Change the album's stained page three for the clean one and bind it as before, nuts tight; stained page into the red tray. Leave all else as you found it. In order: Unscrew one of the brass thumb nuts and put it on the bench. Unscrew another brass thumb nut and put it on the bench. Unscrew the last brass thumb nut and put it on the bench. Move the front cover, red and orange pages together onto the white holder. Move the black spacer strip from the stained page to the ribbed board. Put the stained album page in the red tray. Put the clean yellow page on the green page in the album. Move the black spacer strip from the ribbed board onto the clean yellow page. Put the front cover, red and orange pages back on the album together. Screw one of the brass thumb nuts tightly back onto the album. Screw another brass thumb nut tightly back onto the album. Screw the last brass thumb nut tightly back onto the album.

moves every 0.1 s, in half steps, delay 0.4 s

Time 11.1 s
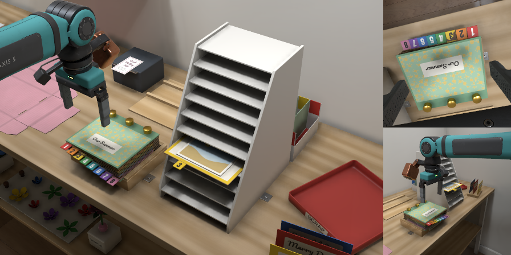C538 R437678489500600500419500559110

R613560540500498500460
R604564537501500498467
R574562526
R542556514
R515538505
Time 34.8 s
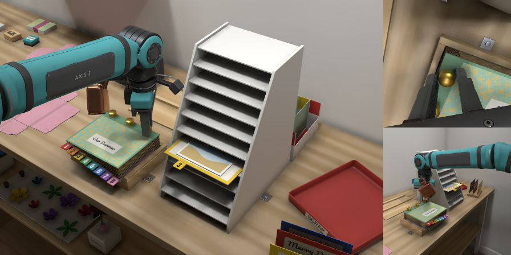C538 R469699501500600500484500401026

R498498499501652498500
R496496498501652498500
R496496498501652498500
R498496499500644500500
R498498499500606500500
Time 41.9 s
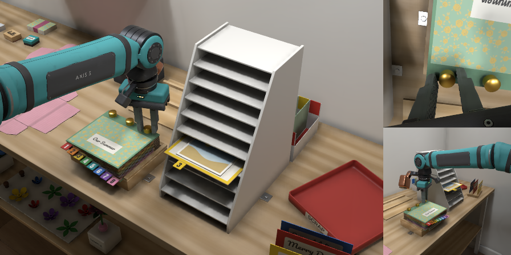C538 R469699501500600500410500544027

hold
hold
R498496499501454498474
R498496499501408498500
R498496499500368500500
R498496499500352500500
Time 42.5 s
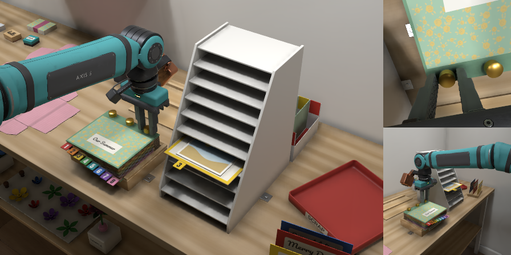C538 R469699501500600500419500558027

R498496499500348500500
R498496499500348500500
R498496499500348500500
R498496499500348500500
R498496499500348500500
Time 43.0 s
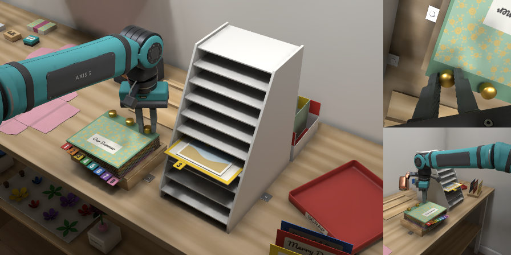C538 R469699501500600500400500494020

R498496499500348500500
R498498499500348500500
R498498499500348500500
R498498499500348500500
R499496497498356499500
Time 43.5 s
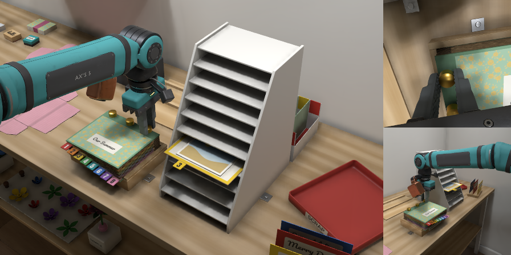C538 R469699501500600500465501406020

R499490497498394499500
R498486499
R498486499
R498490499500494500500
hold
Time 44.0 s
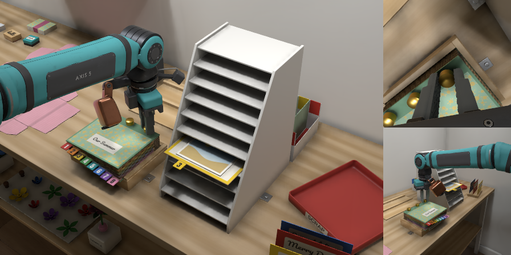C538 R469699501500600500553500415020

hold
hold
R496496498500542500500
R496494498500584500500
R496494498500618500500
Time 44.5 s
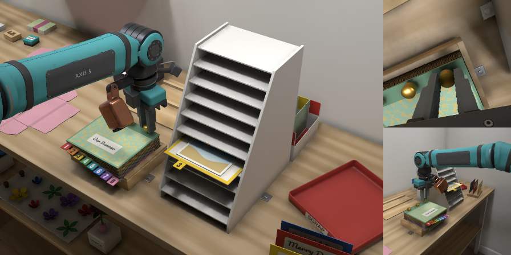C538 R469697501500600500567500426020

R498494499500630500500
R498494499500632500500
R498494499500634500500
R498494499501636498500
R498494499501636498500
R498494499501636498500
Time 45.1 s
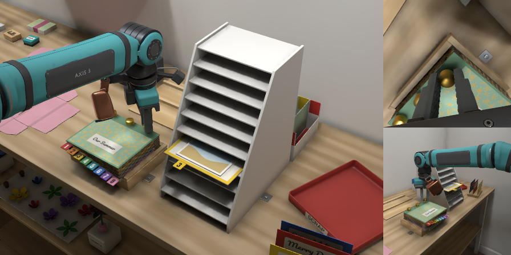C538 R469697501500600500522500402020

R500494500500630500500
R507492509502602501500
R514490519500570500500
R525490533501548498500
R530494541501542498500
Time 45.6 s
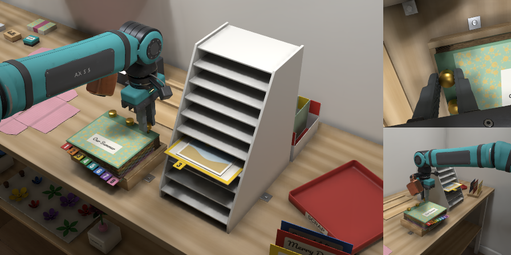C538 R469697501500600500435500424020

R536502548501544498500
R535510550500544500500
R532526547500546500500
R528544541500544500500
R520574528501542498500
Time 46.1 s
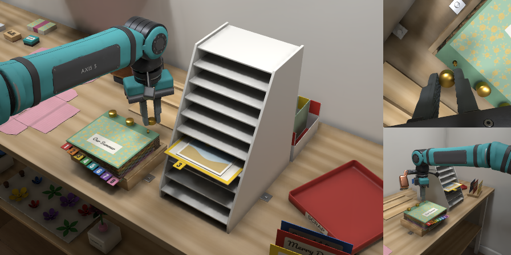C538 R473695507500600500404500472020

R513596516501538498500
R504602506501530498500
R499590502500524500500
R498568499
R498548499
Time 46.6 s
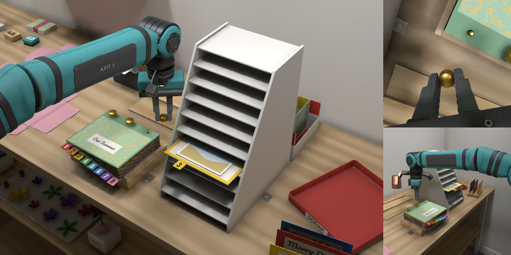C538 R479702515500600500400500499020

R498526499
hold
hold
hold
R498498499500502500511
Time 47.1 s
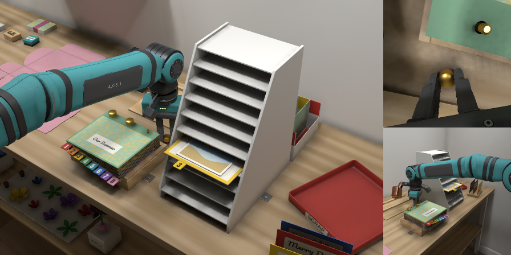C538 R480719516500600500401500515020

hold
hold
hold
R498484499
R498462499
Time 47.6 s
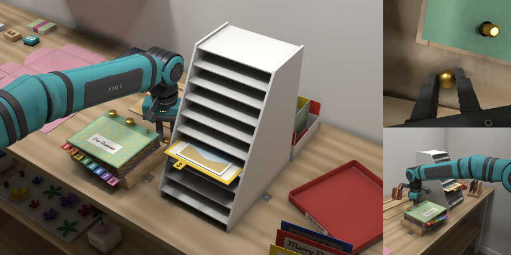C538 R480721516500600500401500516031

R498428499
R498396499
R491378496501504498500
R479378493500514500500
R465400491500528500500
R453430488500538500500
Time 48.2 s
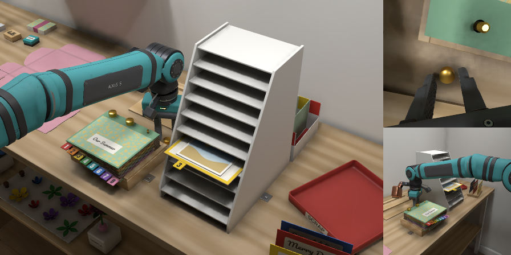C538 R480715516500600500401500516031

R446462488500546500500
R443484486500548500500
R443492486500548500500
R441496485500548500500
R443498486500548500500
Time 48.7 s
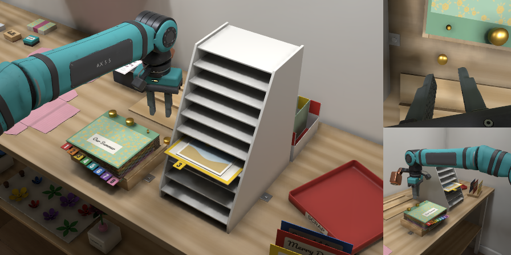C538 R476696515500600500404500527031

R443498486500550500500
R449508487500548500500
R458518491500546500500
R471528492500540500500
R485530495500532500500
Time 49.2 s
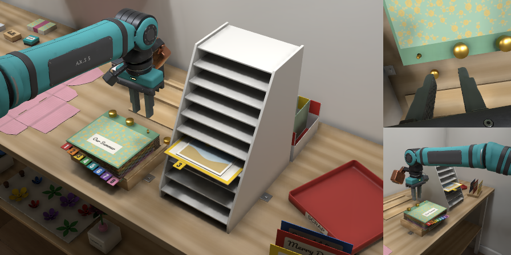C538 R464694512500600500420500560031

R493524497500522500500
hold
hold
hold
hold
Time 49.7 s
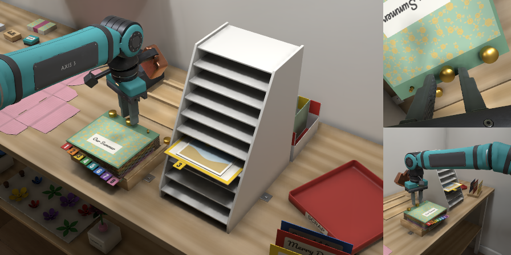C538 R457698510500600500439500579031

R498498499500454500469
R498498499500406500500
R498498499500366500500
R498498499500352500500
R498498499502348501500
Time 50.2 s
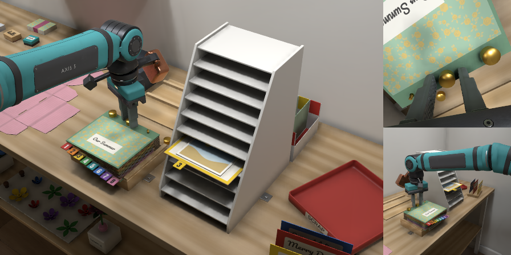C538 R457700510500600500443500582031

R498498499502348501500
R498498499502348501500
R498498499500348500500
R498498499500348500500
R498498499500348500500
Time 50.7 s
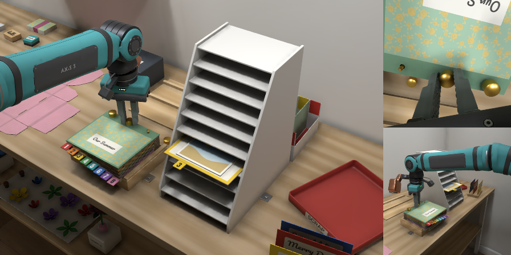C538 R457700510500600500400500507019

R498498499500348500500
R498498499500348500500
R498498499500348500500
R498498499500348500500
R498498499500348500500
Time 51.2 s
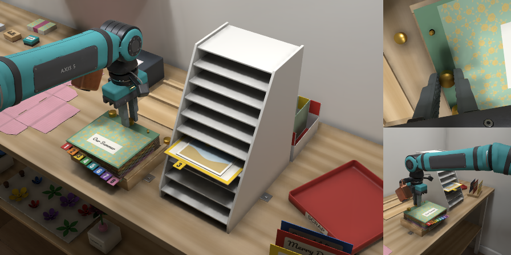C538 R457700510500600500444500417019

R498498499500364500500
R499498497500440500500
R499498497500532500510
R499498497500606500507
R498498499500640500500
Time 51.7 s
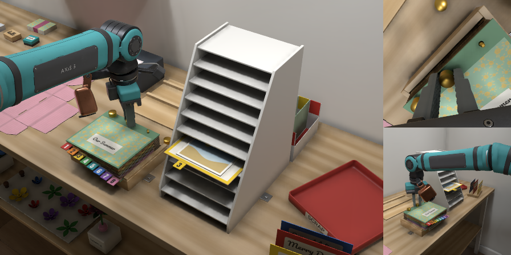C538 R457700510500600500552500414019

R498498499500650500500
R498498499500652500500
R499498497500652500500
R499496497500652500500
R498496499500652500500
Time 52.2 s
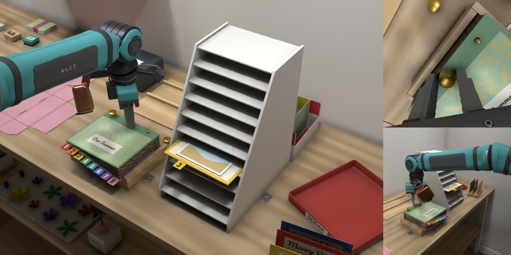C538 R457700510500600500513500401026

R498496499500652500500
R498498499501652498500
R499498497501652498500
R499498497501652498500
R498498499501652498500
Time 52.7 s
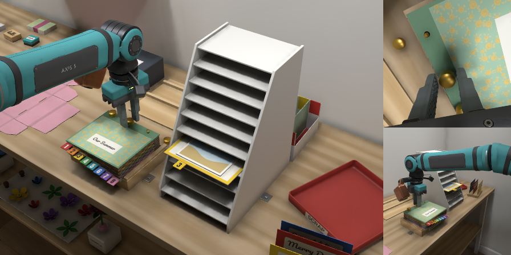C538 R457700510500600500421500439026

R498498499501652498500
R498498499501652498500
R498496499500652500500
R498496499500652500500
R498496499500652500500
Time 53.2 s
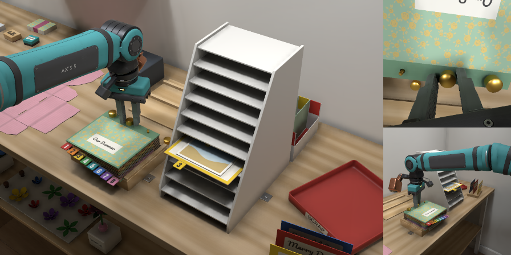C538 R457700510500600500408500538026

R499498497501652498500
R499498497501652498500
R499498497500652500500
R498496499500652500500
R498496499500652500500
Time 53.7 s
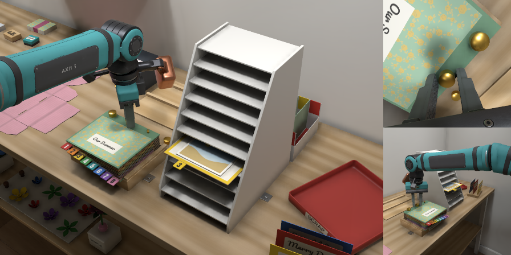C538 R457700510500600500497500600026

R498496499498652499500
R498496499498644499500
R498498499500606500500
R498498499500560500500
hold
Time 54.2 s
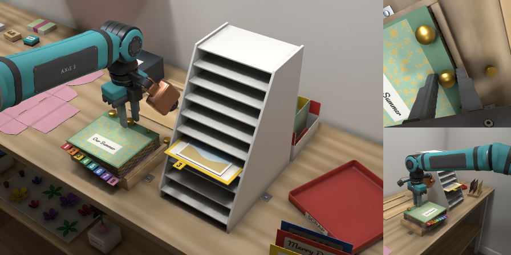C538 R457700510500600501579499561026

hold
hold
hold
R498498499500452500474
R498498499500406500500
